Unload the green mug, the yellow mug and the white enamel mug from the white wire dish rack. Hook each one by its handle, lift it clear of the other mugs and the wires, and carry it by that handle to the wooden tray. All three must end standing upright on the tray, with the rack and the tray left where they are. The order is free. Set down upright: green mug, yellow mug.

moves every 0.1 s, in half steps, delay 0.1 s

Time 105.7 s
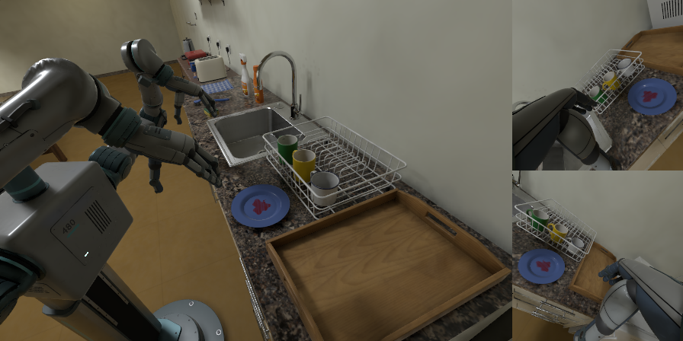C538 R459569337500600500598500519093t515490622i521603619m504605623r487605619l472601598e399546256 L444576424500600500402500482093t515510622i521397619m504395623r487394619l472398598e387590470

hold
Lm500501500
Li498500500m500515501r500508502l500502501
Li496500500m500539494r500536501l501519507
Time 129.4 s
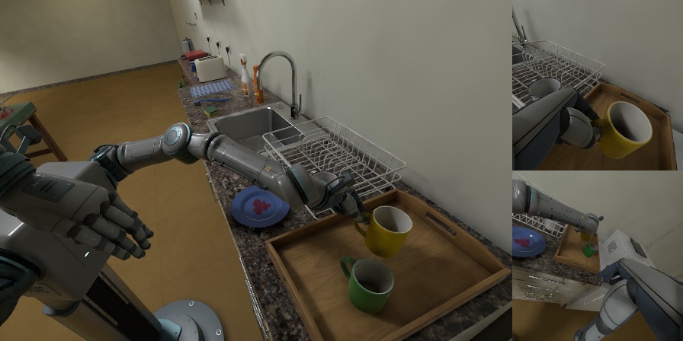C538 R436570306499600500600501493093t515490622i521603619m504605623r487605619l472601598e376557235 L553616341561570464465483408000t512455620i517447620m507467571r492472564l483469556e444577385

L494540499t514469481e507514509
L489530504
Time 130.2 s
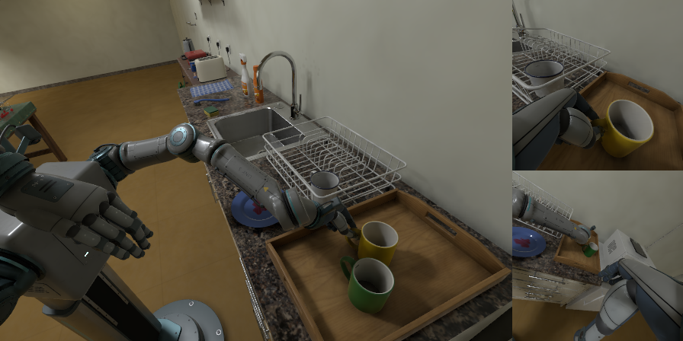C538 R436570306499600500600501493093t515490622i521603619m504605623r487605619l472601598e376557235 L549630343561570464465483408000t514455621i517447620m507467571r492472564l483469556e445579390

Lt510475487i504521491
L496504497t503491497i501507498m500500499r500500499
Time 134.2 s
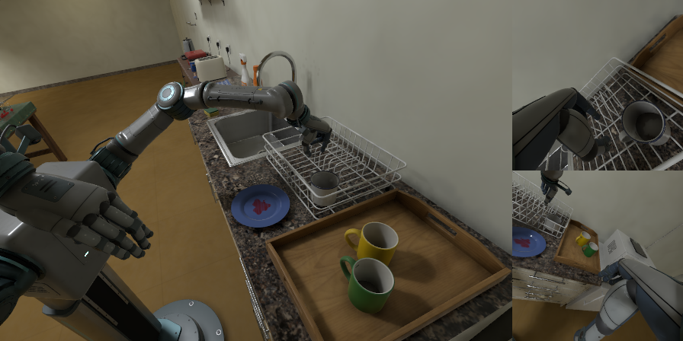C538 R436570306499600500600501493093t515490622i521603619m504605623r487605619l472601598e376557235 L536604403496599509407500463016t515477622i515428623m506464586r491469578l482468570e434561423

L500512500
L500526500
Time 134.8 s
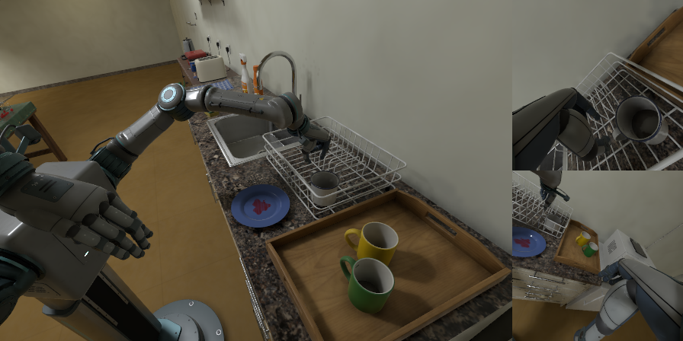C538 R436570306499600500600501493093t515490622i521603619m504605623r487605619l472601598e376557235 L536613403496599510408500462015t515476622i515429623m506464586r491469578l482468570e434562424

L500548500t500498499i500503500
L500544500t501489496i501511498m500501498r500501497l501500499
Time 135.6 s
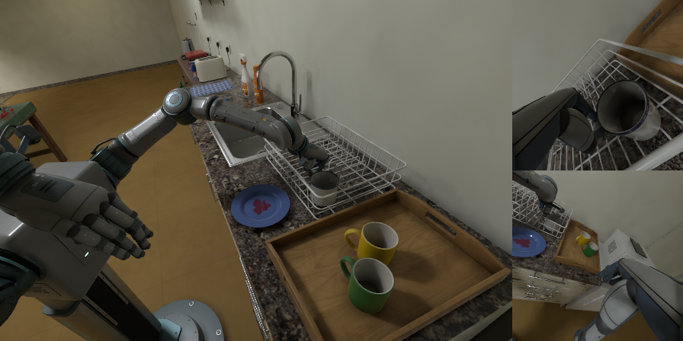C538 R436570306499600500600501493093t515490622i521603619m504605623r487605619l472601598e376557235 L535627403496599510408500462000t516460620i518448620m506464585r491469577l482468569e435566426

Lt504476487i505524487m500502496r500501496l502500496
Lt504473486i505525486m500502496r500501496l501501496
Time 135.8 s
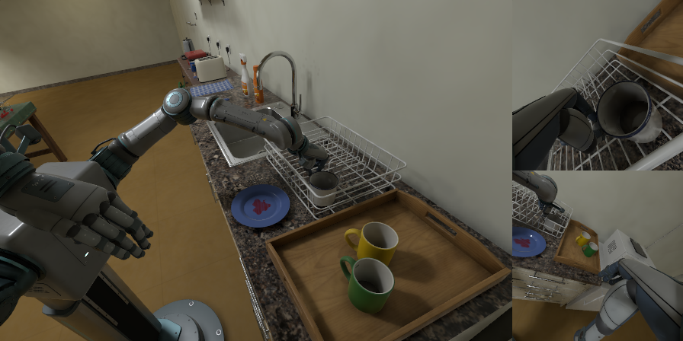C538 R436570306499600500600501493093t515490622i521603619m504605623r487605619l472601598e376557235 L535627403496599510408500462000t516460620i518450619m506465584r492470575l483469566e435566426

Li505525486m500502496r500501496l501501496
Lt504472486m500501496r500501496l500501496
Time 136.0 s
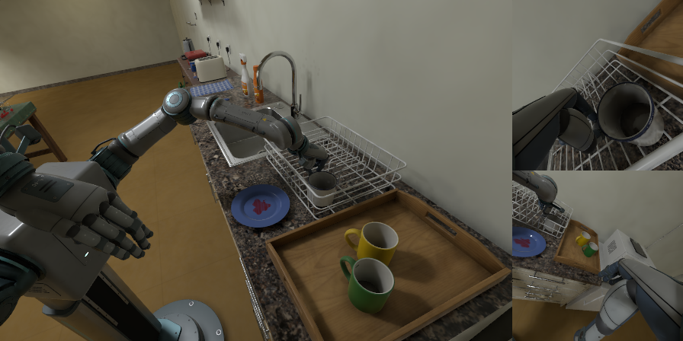C538 R436570306499600500600501493093t515490622i521603619m504605623r487605619l472601598e376557235 L535627403496599510408500462000t515460620i518450619m506466582r492470573l484469563e435566426

Lt504471485i505526485m501501496r500501496
Lm501501496r500501496
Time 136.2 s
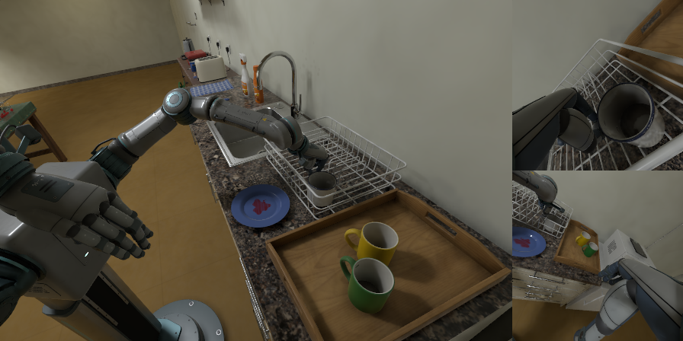C538 R436570306499600500600501493093t515490622i521603619m504605623r487605619l472601598e376557235 L535627403496599510408500462000t515460620i518451619m506466581r492471571l484470561e435566426

Lm501501496r500501496l500499498
Lt505471484m500501496r500500496
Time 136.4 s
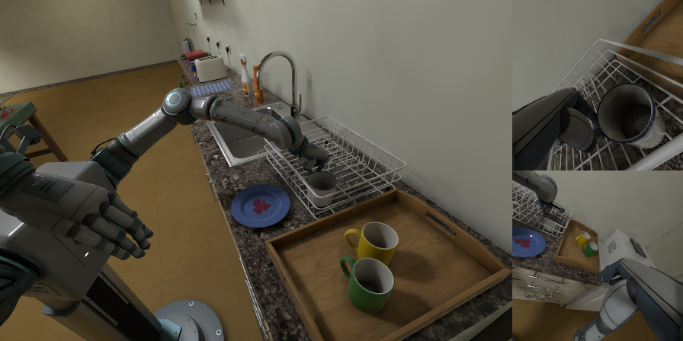C538 R436570306499600500600501493093t515490622i521603619m504605623r487605619l472601598e376557235 L535627403496599510408500462000t515459620i518450619m507466579r492472568l483470559e435566426

L500498500i505527484m500501496
L500488500m500501496r500500497l501499499
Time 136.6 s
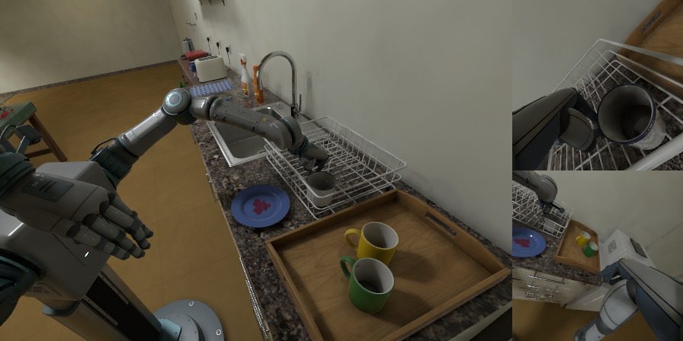C538 R436570306499600500600501493093t515490622i521603619m504605623r487605619l472601598e376557235 L535627403496599510408500462000t515459620i518450619m507467577r492472566l483470558e435566426

L500472500m500501496r500500497
L500458500m500501496
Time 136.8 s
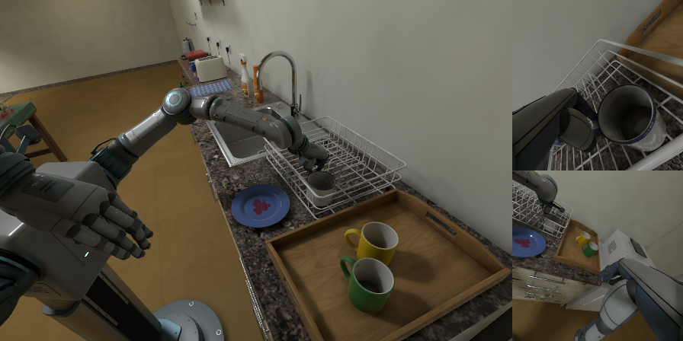C538 R436570306499600500600501493093t515490622i521603619m504605623r487605619l472601598e376557235 L535626403496599510408500462000t514459620i518450619m507467575r492472565l483469557e435566425

L500446500496500499500t505471485m500500497r500499498e493490503
L498436502488500496500m500500497e487490516
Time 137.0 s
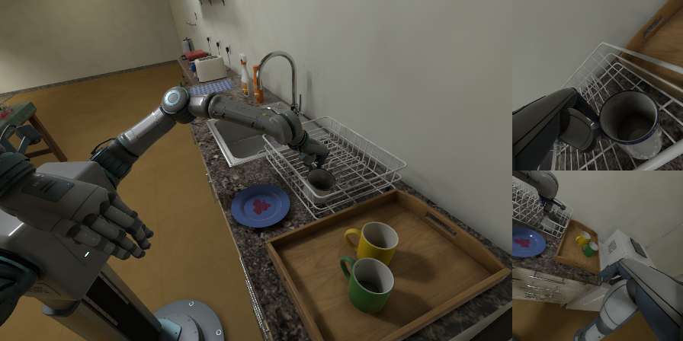C538 R436570306499600500600501493093t515490622i521603619m504605623r487605619l472602598e376557235 L536622403496599510408500462000t514458620i518450619m507468572r492472564l484469556e435564425

L497428506479500493500
L497422506474500488500m500500499
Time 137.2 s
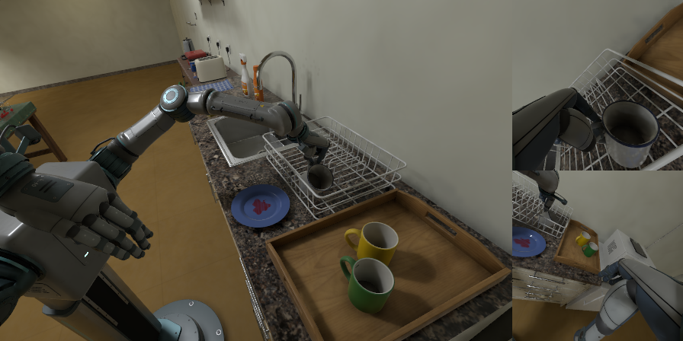C538 R436570306499600500600501493093t515490622i521603619m504605623r487605619l472601598e376557235 L536615403498600506408500462000t513458620i518450619m507468571r492471564l484469556e433563427

L497424506470500487500t507471484
L497426504468500487500
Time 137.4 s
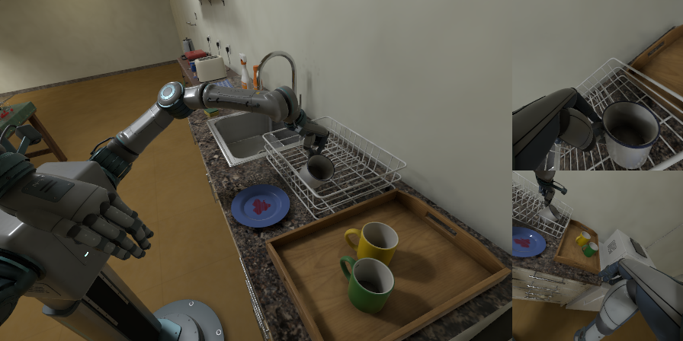C538 R436570306499600500600501493093t515490622i521603619m504605623r487605619l472602598e376557235 L536607403502600496408500462000t513458620i518450619m507468570r492471564l484469556e431561430

L499426506468500485500e476502535
L497432506470500487500t508471484
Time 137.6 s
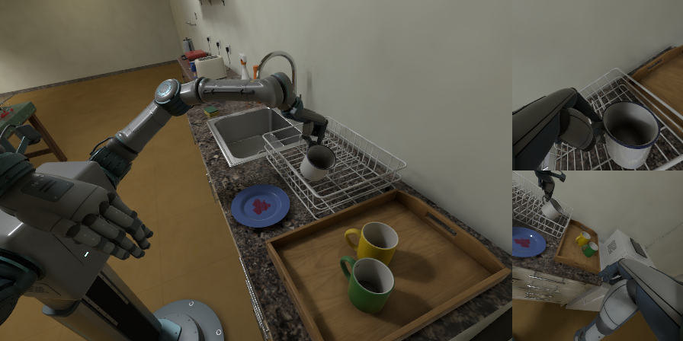C538 R436570306499600500600501493093t515490622i521603619m504605623r487605619l472601598e376557235 L535598403507598483408500462000t513457620i518450619m507468570r492471564l484469556e428560433

L497438506471500489500
L498454502477500490500
